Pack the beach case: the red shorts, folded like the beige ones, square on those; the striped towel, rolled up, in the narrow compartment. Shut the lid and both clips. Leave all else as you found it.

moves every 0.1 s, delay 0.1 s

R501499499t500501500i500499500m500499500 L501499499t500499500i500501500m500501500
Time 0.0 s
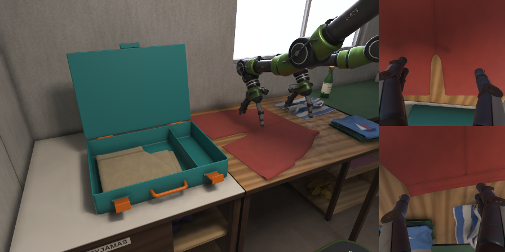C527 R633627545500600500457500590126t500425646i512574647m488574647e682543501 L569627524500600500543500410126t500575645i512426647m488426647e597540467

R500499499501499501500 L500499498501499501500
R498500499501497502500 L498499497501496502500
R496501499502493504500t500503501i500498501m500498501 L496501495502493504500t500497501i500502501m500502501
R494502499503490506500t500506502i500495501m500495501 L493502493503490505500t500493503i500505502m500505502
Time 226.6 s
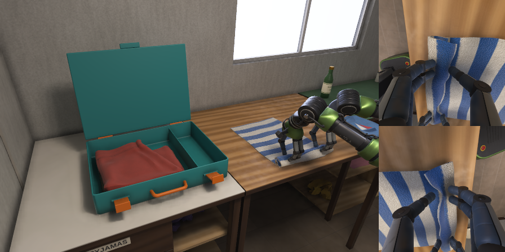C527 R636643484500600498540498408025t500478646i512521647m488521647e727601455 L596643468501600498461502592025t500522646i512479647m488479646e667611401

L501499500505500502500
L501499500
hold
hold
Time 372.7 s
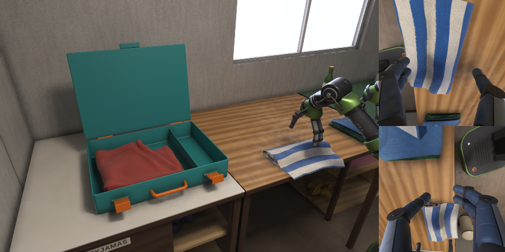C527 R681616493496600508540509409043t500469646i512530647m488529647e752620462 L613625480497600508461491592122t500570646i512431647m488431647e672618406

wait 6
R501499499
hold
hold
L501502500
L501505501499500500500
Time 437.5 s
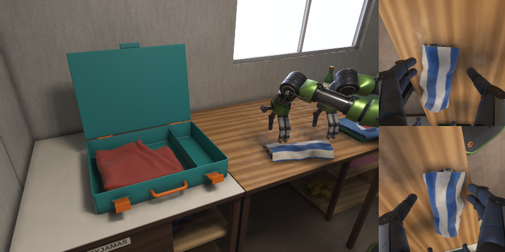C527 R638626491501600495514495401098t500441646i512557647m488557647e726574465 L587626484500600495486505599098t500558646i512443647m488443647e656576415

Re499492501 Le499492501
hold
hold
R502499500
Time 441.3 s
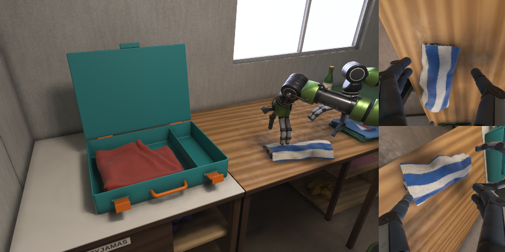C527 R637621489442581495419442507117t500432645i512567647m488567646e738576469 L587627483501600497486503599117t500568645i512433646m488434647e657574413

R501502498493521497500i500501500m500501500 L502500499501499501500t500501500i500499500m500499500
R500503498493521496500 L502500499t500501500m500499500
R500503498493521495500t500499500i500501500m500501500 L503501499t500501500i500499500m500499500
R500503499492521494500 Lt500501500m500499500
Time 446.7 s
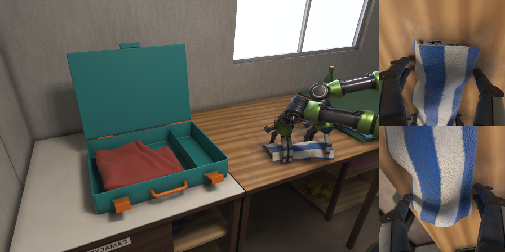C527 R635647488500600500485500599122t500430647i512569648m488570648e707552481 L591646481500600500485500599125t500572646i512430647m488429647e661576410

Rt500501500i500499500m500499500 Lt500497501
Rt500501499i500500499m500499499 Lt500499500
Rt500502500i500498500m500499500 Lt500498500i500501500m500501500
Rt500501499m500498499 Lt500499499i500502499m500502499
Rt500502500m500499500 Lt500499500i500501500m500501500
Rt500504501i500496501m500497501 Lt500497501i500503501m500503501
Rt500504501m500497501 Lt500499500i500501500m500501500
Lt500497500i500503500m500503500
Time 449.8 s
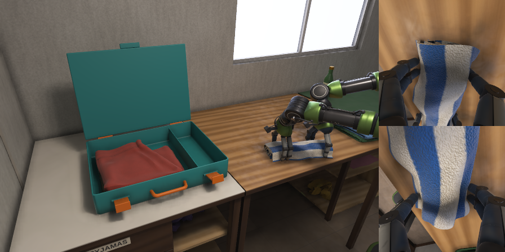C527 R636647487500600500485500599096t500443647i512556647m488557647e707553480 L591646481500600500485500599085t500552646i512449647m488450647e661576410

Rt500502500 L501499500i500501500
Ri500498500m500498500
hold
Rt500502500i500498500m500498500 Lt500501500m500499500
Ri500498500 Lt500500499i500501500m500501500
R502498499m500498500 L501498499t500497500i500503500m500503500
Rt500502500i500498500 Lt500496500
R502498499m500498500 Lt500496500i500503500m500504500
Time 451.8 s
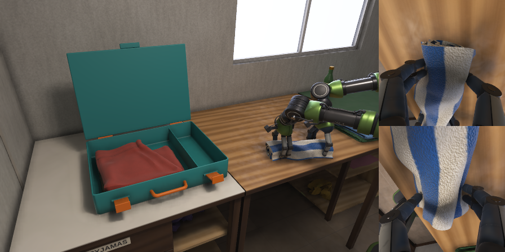C527 R636645487500600500485500599078t500453646i512547647m488548647e709554480 L591645480500600500485500599058t500538645i512463646m488463646e661576409

Rt500503500i500496500m500497500 L501497499t500497500i500504500m500504500
R502497499t500504500i500495500m500496500 L501497500
R502496500t500504500m500496500 L501496500t500496500i500503500m500504500
R501496500t500504499i500496500m500496500 L501496500
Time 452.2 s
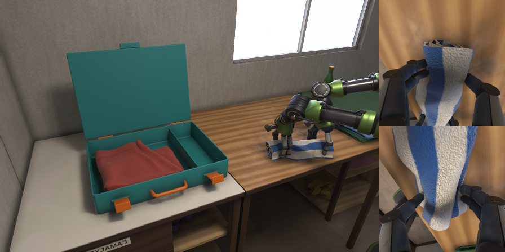C527 R636645487500600500485500599070t500457646i512543647m488544647e709555480 L591645480500600500485500599051t500535645i512466646m488467646e662577409

R502496500t500504499i500496499m500496500 L501496500t500496500i500503500m500504500
Rt500504500i500496500m500495500 Li500503500
R502496499t500504500i500496500m500495500 L502496500t500496500i500504500m500504500
R502496499t500504500i500496500m500495500 L502496500i500504500
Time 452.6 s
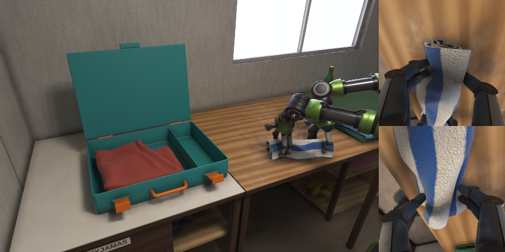C527 R636644487500600500485500599060t500461645i512538647m488539646e710556479 L591644480500600500485500599044t500531645i512469646m488470646e662577409

R502496499t500504500i500495500m500496500 L502496500t500496499i500504499m500504499
R502496500t500504500i500495500m500496500 L501496500i500504499
R502496500t500504500i500496500m500496500 L501496499t500497500i500503500m500504500
R502495500t500504499i500496499m500496499 L501495499t500498500
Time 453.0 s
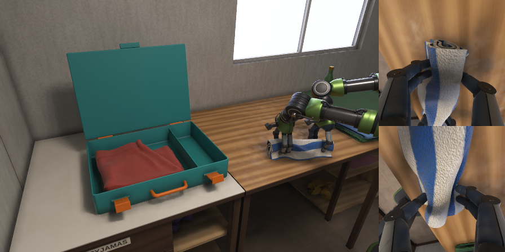C527 R636643487500600500485500599051t500466645i512533647m488534647e710556479 L592643480500600500485500599036t500527645i512474646m488474646e662577409

R502496500t500504499i500496499m500496499 L501495499t500498500i500502500
R501495500t500504500i500496500m500496500 L501495500t500497500i500503500m500503500
R501495500t500503500 L501496500
Rt500503500i500497500m500497500 L501496500t500497500i500503500m500503500
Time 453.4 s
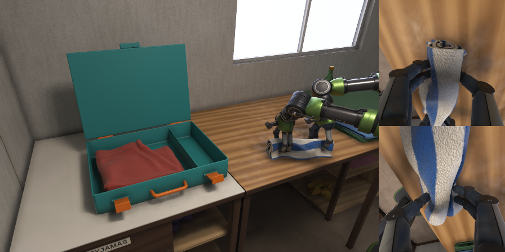C527 R636642487500600500485500599042t500470645i512529646m488530646e711557479 L591641480500600500485500599031t500524645i512476646m488477646e662577409

Rt500503500i500497500m500497500 Lt500497500i500503500m500503500
R502498500t500503500i500497500m500497500 Lt500498500i500502500
Rt500503500i500497500m500497500
Rt500503500i500497500m500497500
Rt500503500i500497500
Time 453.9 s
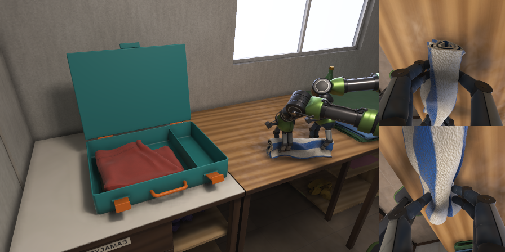C527 R636641487500600500485500599035t500474645i512525646m488526646e711557479 L591641480500600500485500599026t500522645i512479646m488480646e662577409

Rt500503500i500497500m500497500
Rt500503500i500497500 Lt500501500
Ri500497500m500497500
Rt500502500
hold
R502497499 L502497500m500499500
R502494499t500500499i500500499m500501500 L502494500i500499500
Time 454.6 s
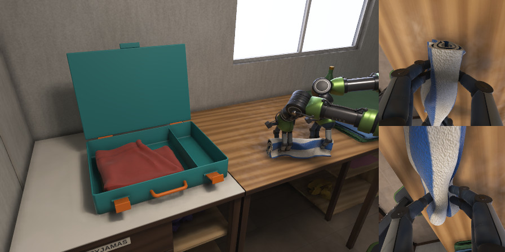C527 R636641487500600500485500599027t500477645i512522646m488522646e711557479 L591641480500600500485500599027t500523645i512479646m488480646e662577409

R502489499t500500501i500501500m500500501 L501489500
R502484500 L501484500
R502479500500502500500t500501500i500499500m500499500 L502479501500502500500t500499500i500501500m500501500
R503475500500504500500t500505498i500496499m500496498 L503474504500505500500t500496499i500503499m500503499
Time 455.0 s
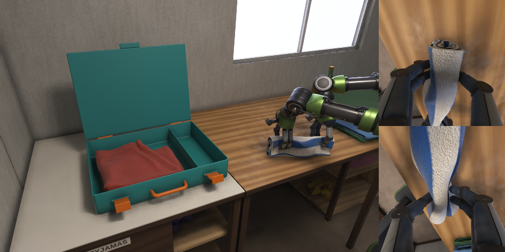C527 R636637487500600500485500599029t500476646i512522646m488523647e713559478 L591637480500600500485500599028t500523645i512478646m488479646e662577409

R506473499500507500500i500495499 L506473507500507500500
R510474498500508500500 L508473512500509500500
R511476498500510500500m500498500 L510475515500510500500i500502500m500502500
R512478498500511500500 L510478517500511500500
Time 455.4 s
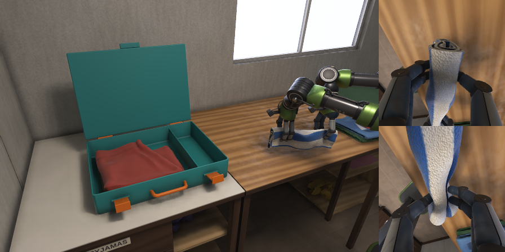C527 R638628486500600500493500600023t500479645i512519646m488520645e718563477 L593628483500600500494500600023t500520644i512480646m488480646e662576410

R511481498500513500500 L511481517500512500500m500502500
R512482498500513500500 L512482518500513500500t500498500i500502500
R512484498500514500500i500499500 L513483520500514500500t500499500
R512485498500514500500t500502500 L515484521500514500500i500501500
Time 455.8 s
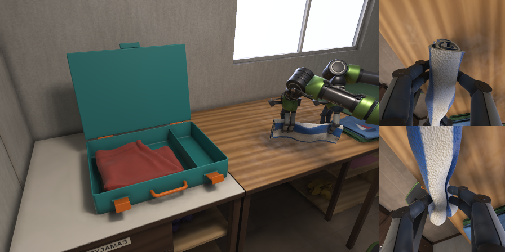C527 R641622486500600500509500600023t500479645i512519646m488520646e724568475 L596621489500600500509500600022t500520644i512481646m488481646e660575413

R512486498500514500500 L515485521500514500500
R510487498500514500500m500499500 L515486519500514500500t500500501
R510488498499514500500t500501500i500499500 L515488518500514499500i500499500m500500501
R509489498500514500500 L515489518500514499500
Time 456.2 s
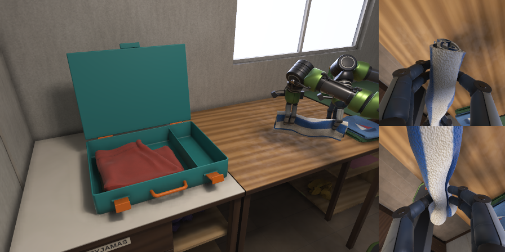C527 R645617485500600500526500597023t500480645i512519646m488520646e730572474 L601617496500600500526500597023t500521645i512481646m488482646e658572418

R509490498500514500500t500501500i500500501 L516490519500514500500i500500501
R509490498500513500500t500501500m500499500 L516490519500514500500i500501500
R509491498500513500500t500501500 L518491519500514500500m500501499
R508492499500514500500 L518491519501513500500i500502500
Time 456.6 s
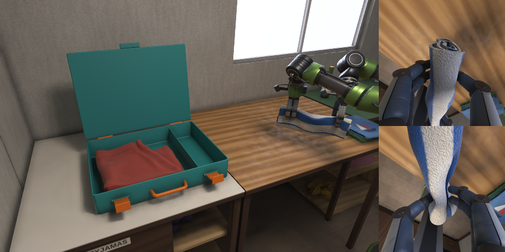C527 R647614485500600500541500591024t500479645i512520647m488520646e734574472 L606614503500600500542500591024t500521646i512480647m488481647e657570423

R507493500500514500500 L518492518501513500500
R506494500500514500500t500501500 L518493517500514500500m500501500
R506494500500514500500 L518494516500514500500
R506495500500514500500 L519494517500514500500
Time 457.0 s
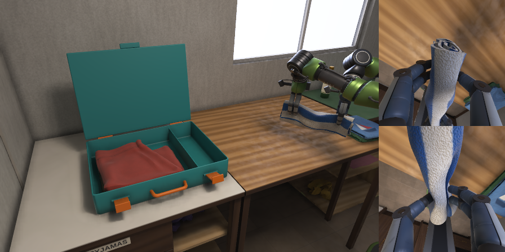C527 R649611485500600500556500583024t500479646i512520647m488520646e738576471 L612611510500600500556500583023t500521646i512481647m488481647e657567428

R506495500500514500500 L519495516500514500500
R505495500500514500500 L520494517500514500500
R505496500500513500500 L519496515500513500500
R505497500500511500500 L517496514500511500500
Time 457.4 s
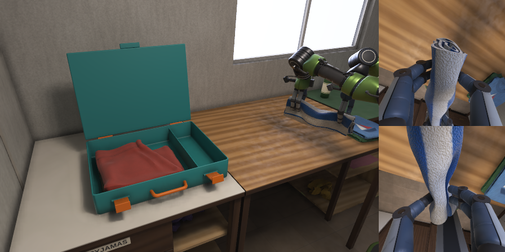C527 R651610485500600500570500572024t500479646i512520647m488520646e742578470 L619610516500600500570500572023t500521646i512481647m488481647e657565433

R504497500500509500500 L514497511500509500500
R503498500500507500500 L511497508500507500500
R502498499500505500500 L508498505501505500500
hold
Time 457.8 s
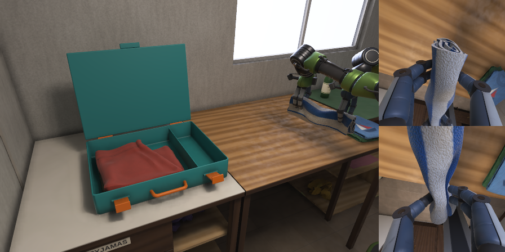C527 R652609485500600500577500564024t500479646i512520647m488520646e744578469 L623609520500600500577500564023t500521646i512481647m488481647e657562436

hold
hold
L501499500
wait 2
L501499499
hold
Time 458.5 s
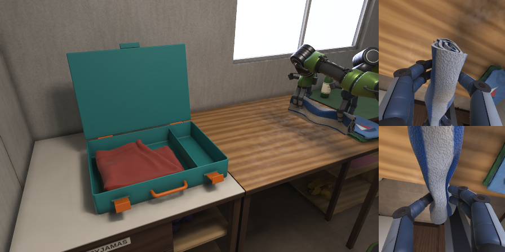C527 R652609485500600500578500563024t500479646i512520647m488520646e744579469 L624609520500600500578500563023t500521646i512481647m488481647e657562437

B501502500
B502507498
B504513497
R499500499 B506520495
B508526494
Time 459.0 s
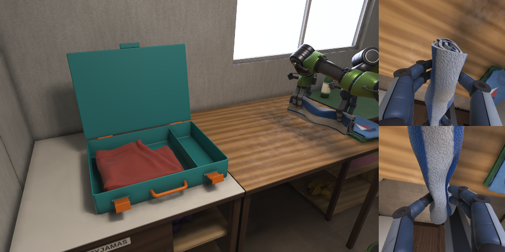C527 R651609485500600499578500562024t500479646i512520647m488520646e742579468 L623609520500600500578500562023t500521646i512481647m488481647e655562436

B509532493
B511538492
B512543490
B514548488
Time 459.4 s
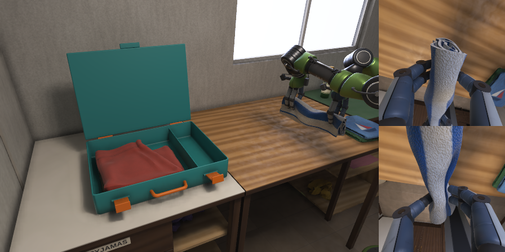C527 R639609481500600500579500561024t500479646i512520647m488520646e730579462 L612609517500600500579500561023t500521646i512481647m488481647e643562432

B515552488
B517556487
B518560486
B519564485
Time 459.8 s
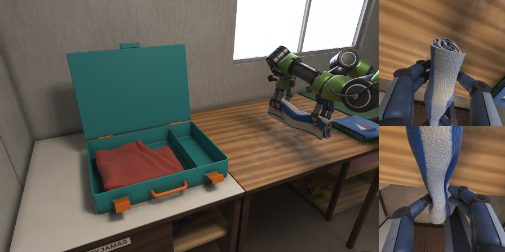C527 R621609475500600500582500558024t500479646i512520647m488520646e712579453 L595609512500600500582500558023t500521646i512481647m488481647e623562427

B520566485
B521568484
B521569484
B521570484
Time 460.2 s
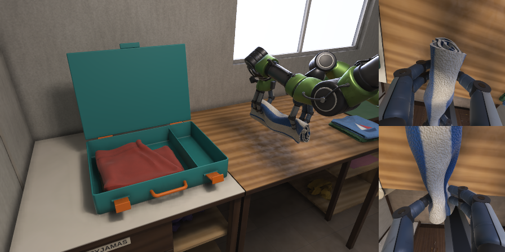C527 R597609469500600500584500554024t500479646i512520647m488520646e687579443 L573609507500600500584500554023t500521646i512481647m488481647e598562421

B521570484
B521570483
B521569483
B521568484
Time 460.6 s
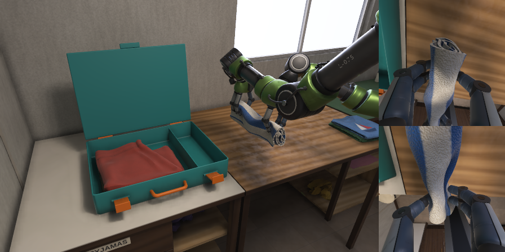C527 R572609464500600500587500550024t500479646i512520647m488520646e660579433 L549609503500600500587500550023t500521646i512481647m488481647e570562415

B520566485
B519563486
B518560486
B517557487
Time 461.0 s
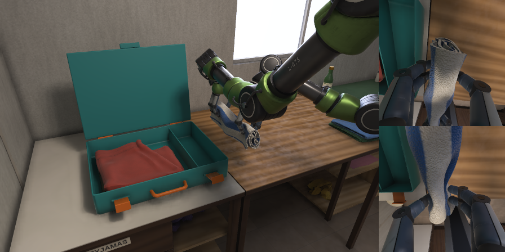C527 R547609460501600500589500546024t500479646i512520647m488520646e634579426 L527609500500600500589500546023t500521646i512481647m488481647e543562411

B515553488
B514548489
B513543490
B511537491
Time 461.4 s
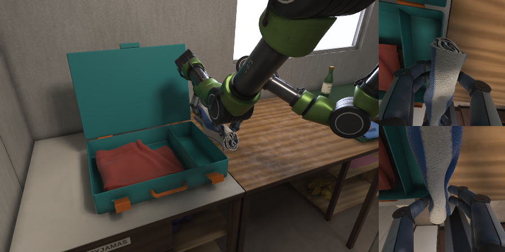C527 R527609457501600500591500542024t500479646i512520647m488520646e613579420 L508609498500600500591500543023t500521646i512481647m488481647e522562409

B509532492
B508526494
B506520495
B504513497
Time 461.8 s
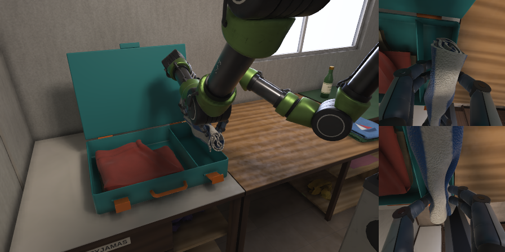C527 R515609456501600500592500540024t500479646i512520647m488520646e600579417 L497609498500600500591500540023t500521646i512481647m488481647e508562408

B502507498
hold
hold
hold
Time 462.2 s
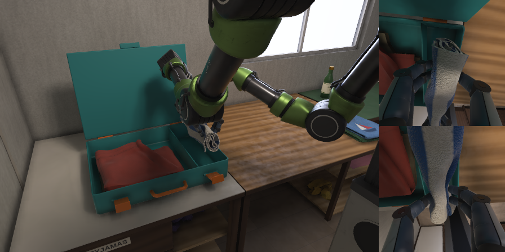C527 R512609456501600500592500540024t500479646i512520647m488520646e597579416 L494609497500600500592500540023t500521646i512481647m488481647e505562408

hold
hold
hold
hold
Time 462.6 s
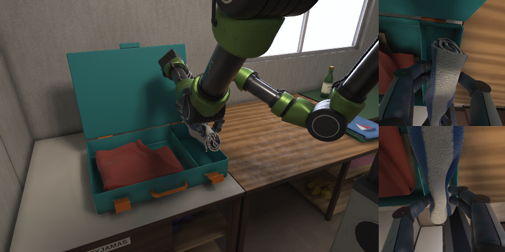C527 R513609456500600500592500540024t500479646i512520647m488520646e597579416 L495609498500600500592500540023t500521646i512481647m488481647e505562408

hold
hold
hold
hold
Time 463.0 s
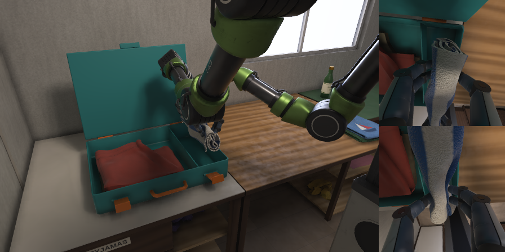C527 R512609456500600500592500540024t500479646i512520647m488520646e597579416 L495609498500600500592500540023t500521646i512481647m488481647e505562408

hold
R500501499 L500501499
R499503499 L500503499
R497507499 L499507499
R496509498501500499500 L498510499500500499500
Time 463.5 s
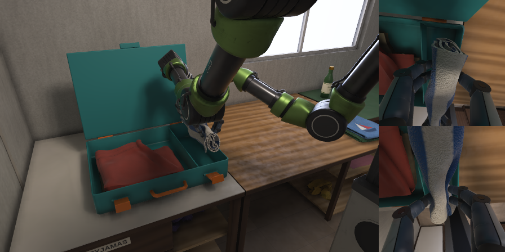C527 R512610456500600500592500540024t500479646i512520647m488520646e597579416 L494610498500600500592500540023t500521646i512481647m488481647e505562408

R495513498 L498513499
R495515498 L497515499
R497517498501501500500 L498517499501501499500
R498518499 L499518499
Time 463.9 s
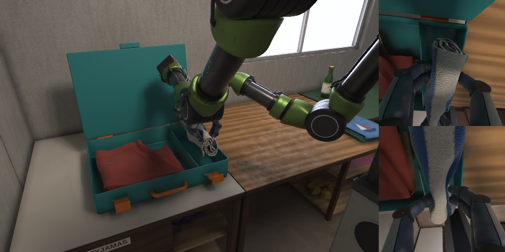C527 R510615456502600500592498540024t500479646i512520647m488520646e596578416 L493615498501600500592499540023t500521646i512481647m488481647e504562408

R500518499501500499500 L500518499
R500518499 L500518498
R500518499 L500518499500500499500
R500519499 L500518499
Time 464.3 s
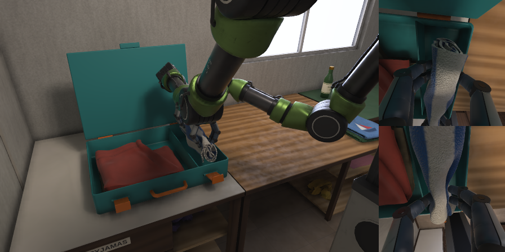C527 R510621456503600501592497539024t500479646i512520647m488520646e596579415 L493621497502600501592498539023t500521646i512481647m488481647e504562408

R500518499 L500517499
R500518499 L500517498501500500500
R500518499501500499500 L500518498
R500518499 L500518498
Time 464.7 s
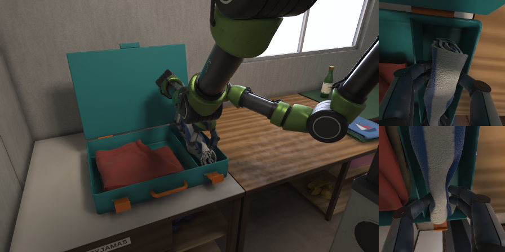C527 R509628456503600501592497540024t500479646i512520647m488520646e597579415 L493628497503600501592497539023t500521646i512481647m488481647e503561409

R500516498 L500516499
R500513499 L500513499
R500510499 L500509499
R500507499 L500506499
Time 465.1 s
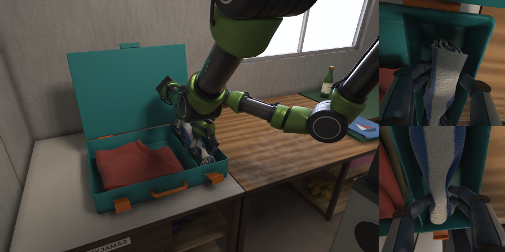C527 R509634456504600502592496540024t500479646i512520647m488520646e597579415 L492634497503600501592497539023t500521646i512481647m488481647e503561409

R500504499 L500503499
hold
hold
L501499499
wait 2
